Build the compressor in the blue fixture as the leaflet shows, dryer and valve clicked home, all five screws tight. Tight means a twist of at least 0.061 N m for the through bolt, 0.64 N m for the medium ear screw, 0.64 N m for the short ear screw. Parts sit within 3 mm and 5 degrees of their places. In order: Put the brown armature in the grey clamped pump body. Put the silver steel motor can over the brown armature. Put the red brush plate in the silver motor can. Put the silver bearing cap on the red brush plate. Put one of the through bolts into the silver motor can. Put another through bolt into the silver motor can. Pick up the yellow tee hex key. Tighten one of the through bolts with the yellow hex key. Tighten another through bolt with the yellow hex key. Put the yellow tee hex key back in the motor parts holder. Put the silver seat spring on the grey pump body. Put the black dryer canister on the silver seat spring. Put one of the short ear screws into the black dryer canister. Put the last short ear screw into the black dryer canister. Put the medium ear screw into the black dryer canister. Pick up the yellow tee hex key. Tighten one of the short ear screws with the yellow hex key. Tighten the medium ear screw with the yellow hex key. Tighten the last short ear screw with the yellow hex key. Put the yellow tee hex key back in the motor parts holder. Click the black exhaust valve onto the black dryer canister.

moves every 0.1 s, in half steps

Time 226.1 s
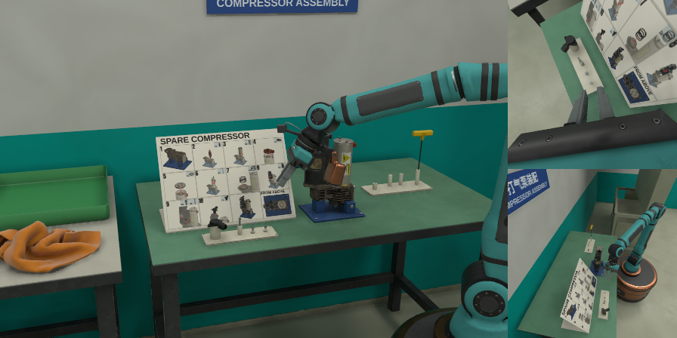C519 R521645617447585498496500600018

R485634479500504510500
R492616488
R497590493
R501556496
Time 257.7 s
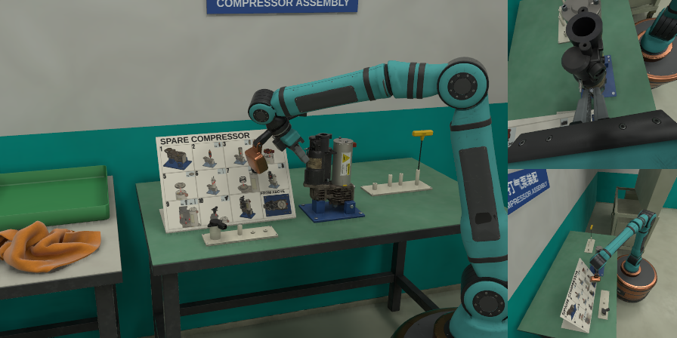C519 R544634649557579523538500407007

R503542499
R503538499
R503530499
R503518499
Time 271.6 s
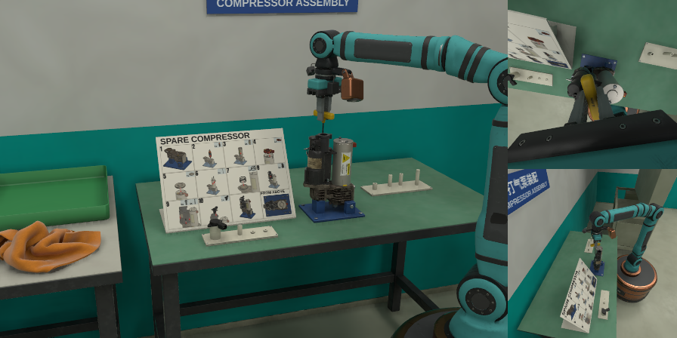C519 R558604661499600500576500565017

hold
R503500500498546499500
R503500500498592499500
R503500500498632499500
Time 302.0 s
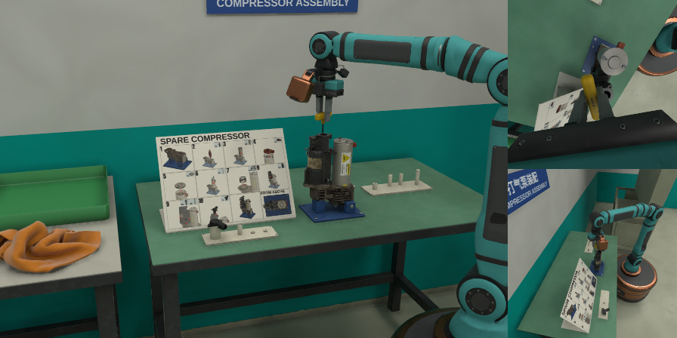C519 R558604662500600500571500430017

R504500499500652500500
R504500498500652500500
R503500499500652500500
R502500498500654498500
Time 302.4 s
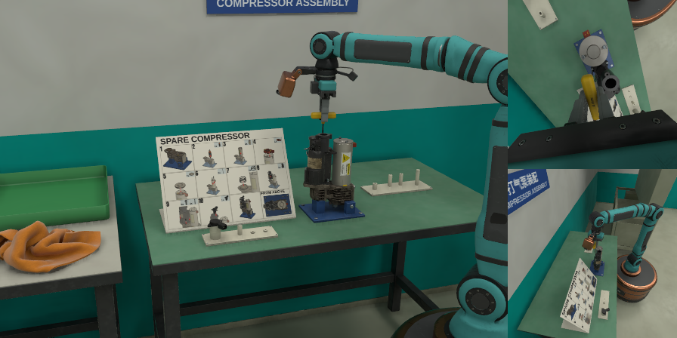C519 R558604662500600499509500400017

R502500498500654498500
R502500498502654498500
R501500497501652497500
R502500499502652499500
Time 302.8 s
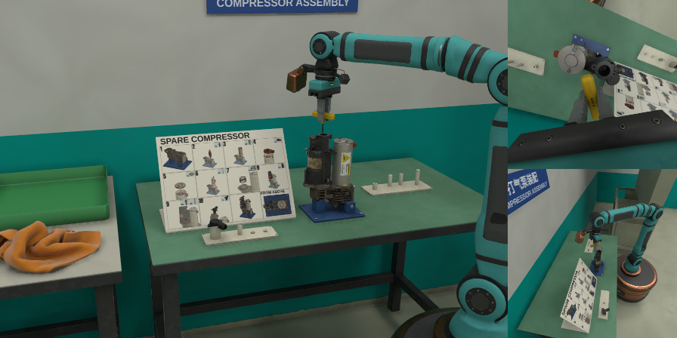C519 R558604661499600500434499425017

R503500500501652499500
R503500499501652498500
R503500499501652498500
R502500500500652498500
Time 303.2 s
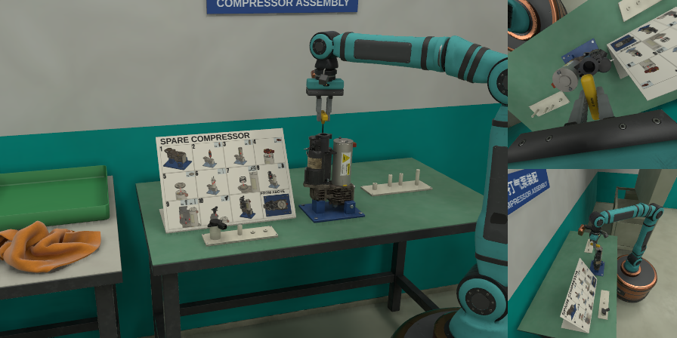C519 R558605661499600500400499496017

R502500500500654498500
R502500499499654498500
R502500499499654498500
R503500500500652500500
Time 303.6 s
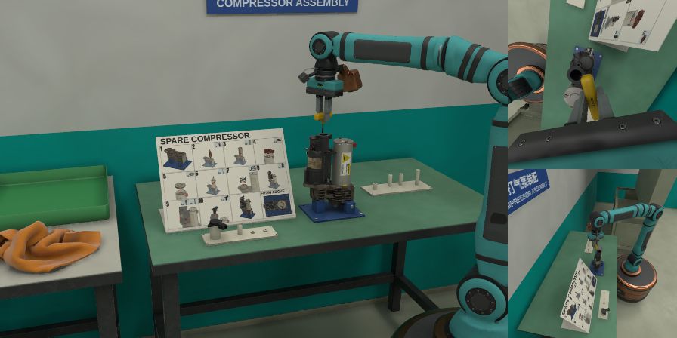C519 R558605662500600500436500577017

R503500500500652500500
R504500500500652500500
R504500499500652500500
R504498500500624500500
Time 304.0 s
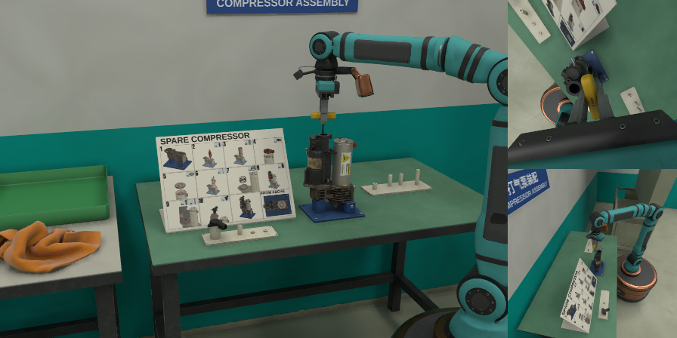C519 R558605662500600500511500599017

R502498500500582500500
R502494499
R502488499
R502486499500476500500
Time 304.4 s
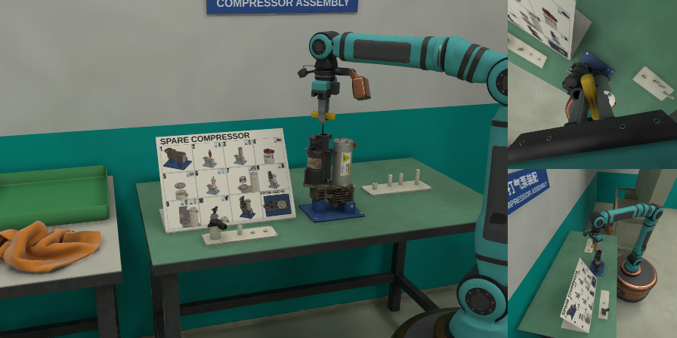C519 R558604662500600500545500590017

R502486499500430500500
R502490499500386500500
R501496497500362500500
R502496498500354500500
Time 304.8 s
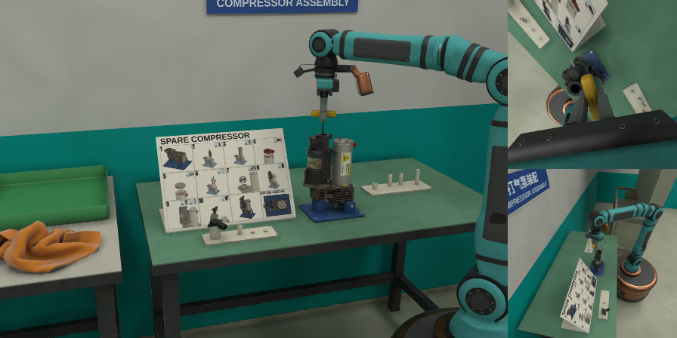C519 R558603662500600500500500600017

R502498498502350500500
R502498498502350500500
R503498497502348501500
R502496497500348500500
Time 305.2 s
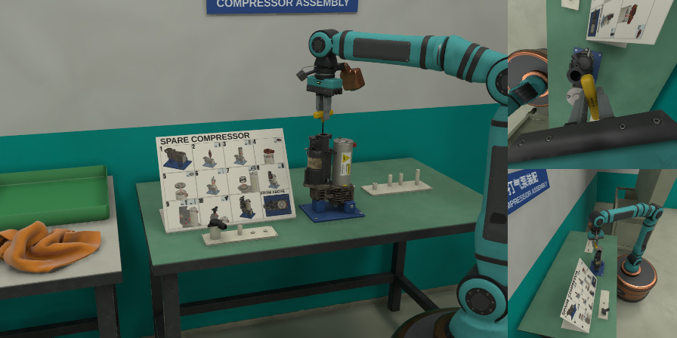C519 R558603662500600500428500570017

R503496497500348500500
R502496499500348500500
R504498499501348502500
R504498497500348502500
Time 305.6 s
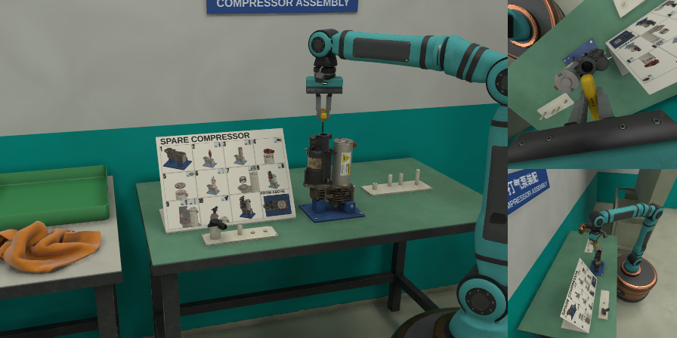C519 R558603662501600500400501496017

R504498498500350502500
R502496499500350500500
R503496499500350500500
R503496500500348500500
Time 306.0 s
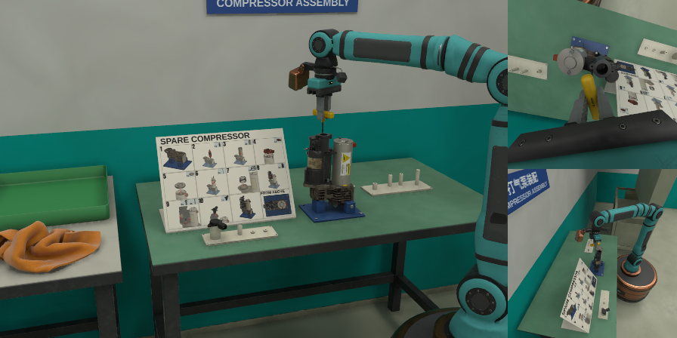C519 R558603661500600500434501425017

R504498499499348501500
R504498500498348501500
R504498499498348501500
R502496500500348500500
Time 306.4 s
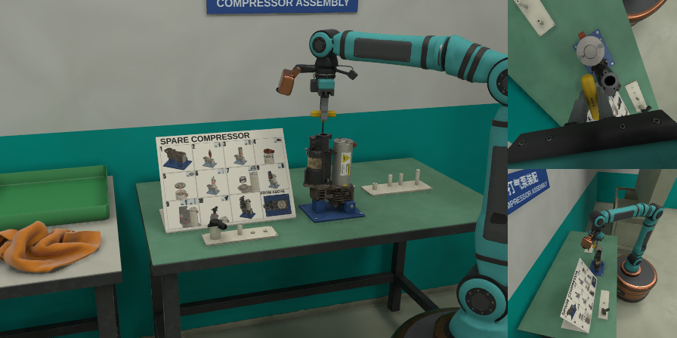C519 R558603661500600500509500400017

R502496500500348500500
R502496501500348500500
R503498499500348500500
R503498500500350500500
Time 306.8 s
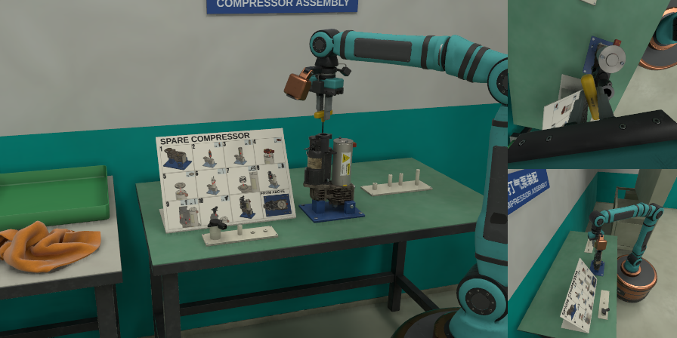C519 R558603662500600500578500438017

R503498500499350498500
R502498499499362498500
R502500499499402498500
hold
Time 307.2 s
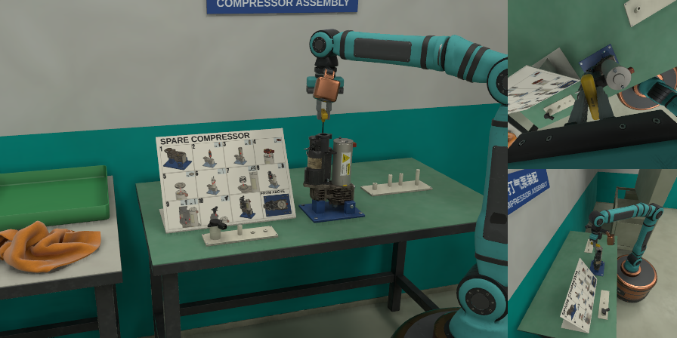C519 R558603662500600500600500507017

R502498498500478500500
hold
hold
hold
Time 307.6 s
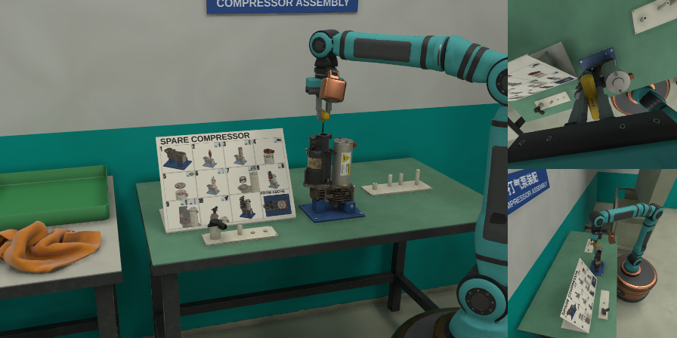C519 R558603662500600500599500516017

hold
R502498500
R502500500
R502504500
R502508498
R502508498
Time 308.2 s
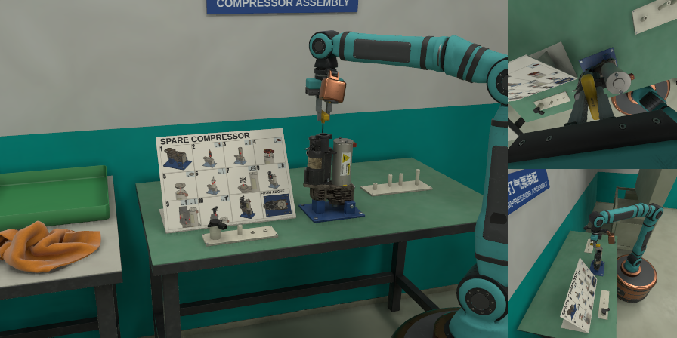C519 R558604662500600500599500516017

hold
hold
hold
R504500499500544500500
R504500499500590500500
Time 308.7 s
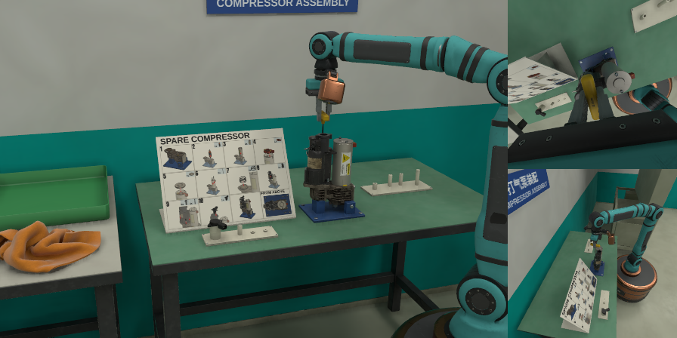C519 R558605662500600500600500508017

R504500499500628500500
R504500498500644500500
R504500497500650500500
R504500499500652500500
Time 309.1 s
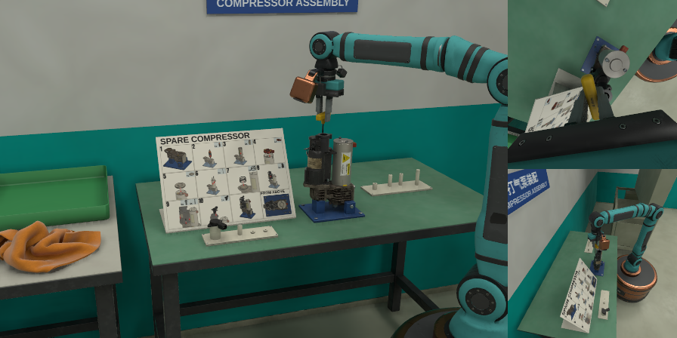C519 R558605662500600500578500438017

R503500498500652500500
R503500497500652500500
R502500497500652500500
R503500497501652498500
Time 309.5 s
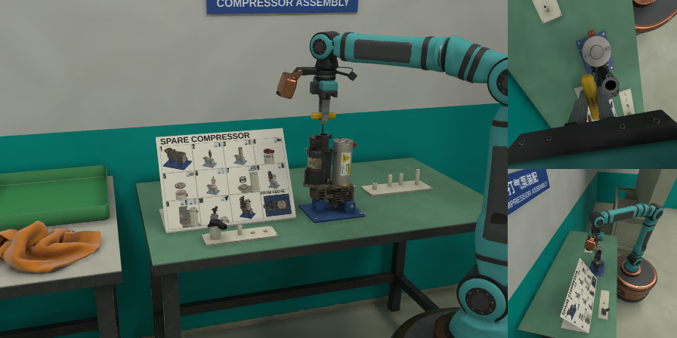C519 R558605661500600500509500400017

R502500498500652500500
R502500498500652500500
R502500498500652500500
R502500499501652497500
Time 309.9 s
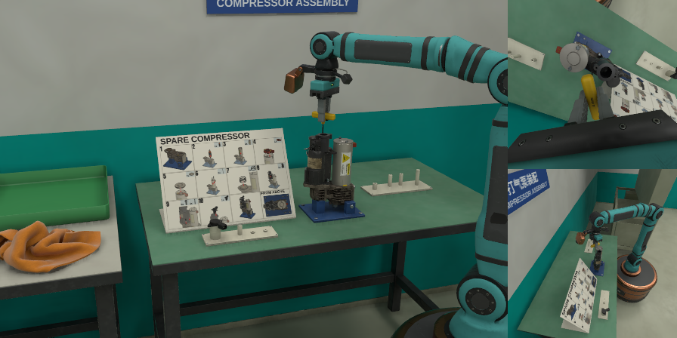C519 R558605661499600500442499418017

R502500499500652497500
R501500499501652499500
R503500499501652498500
R503500499501652498500
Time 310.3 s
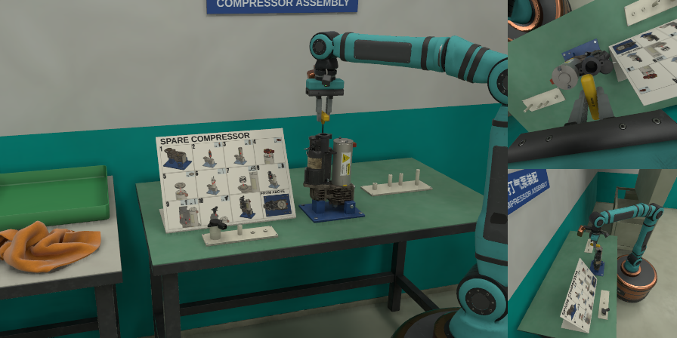C519 R558605661499600500400499495017

R502500500500652498500
R502500500500652498500
R502500500500652498500
R502500499500644500500
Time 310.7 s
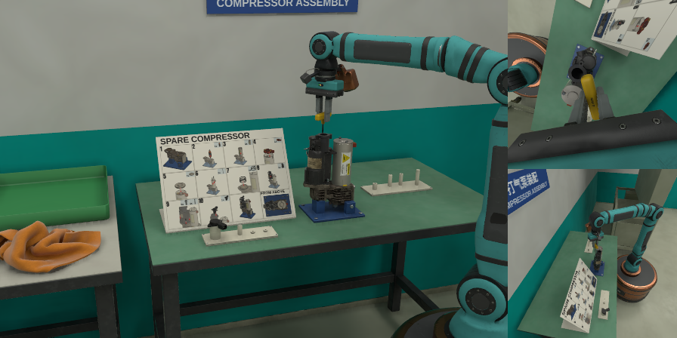C519 R558605662500600500421500561017

R503500500500606500500
R503500500500564500500
hold
hold
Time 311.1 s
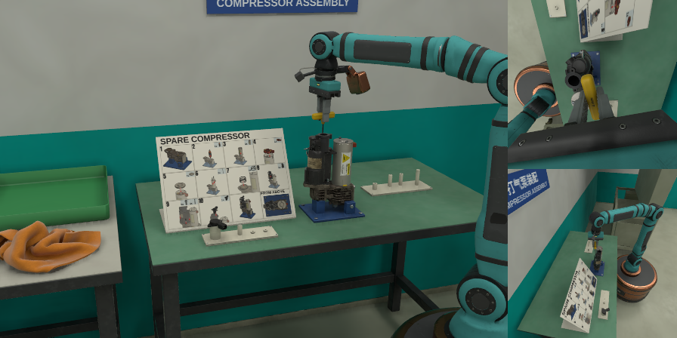C519 R558605662500600500456500590017

hold
hold
R503500499500546500500
R503500499500582500500
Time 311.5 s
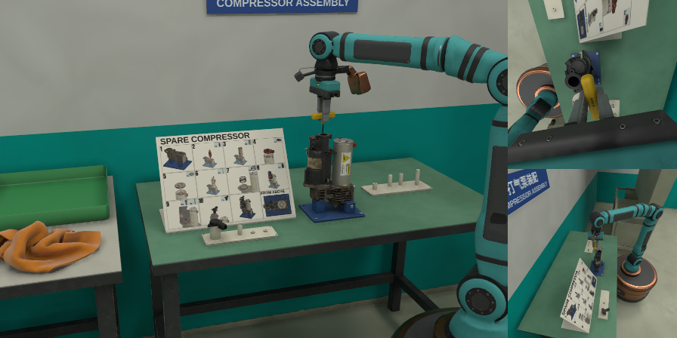C519 R558605662500600500465500594017

R503500499500584500500
R502500499500558500500
hold
hold
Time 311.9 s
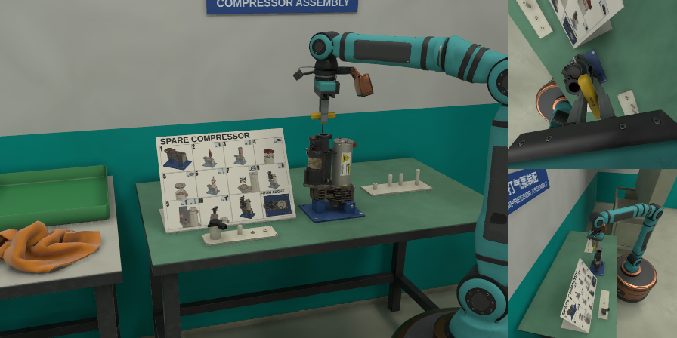C519 R558605662500600500493500600020

hold
hold
R502500500500486500500
R502498500500468500500
R502498500500466500500
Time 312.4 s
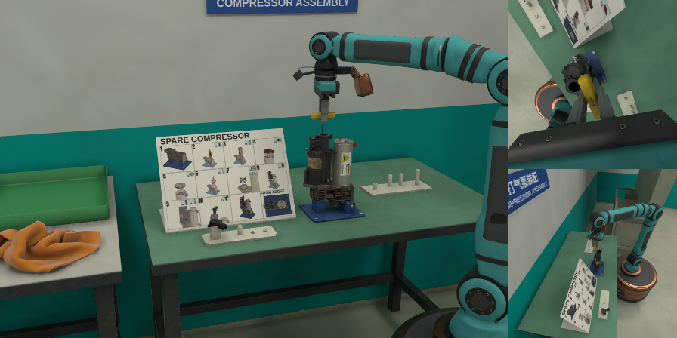C519 R558605662500600500488500599019

hold
hold
hold
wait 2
R504498499500494500500
